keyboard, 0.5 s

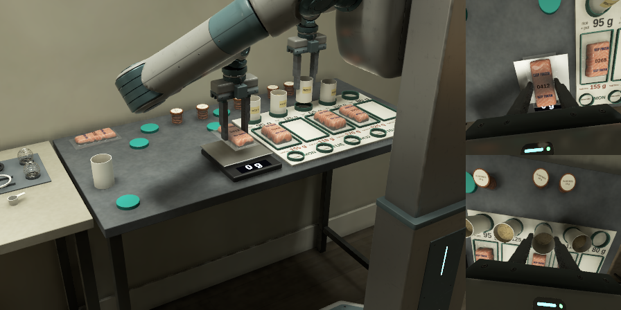R 239 659 1765, 0 100 0, 88 0 48, 54. L -2 679 1420, 0 100 0, 87 0 50, 55. Base. Camera 761, -1 47 88, 100 1 0

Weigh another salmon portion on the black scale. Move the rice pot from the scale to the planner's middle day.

R> f26 x7 L> f27 z21
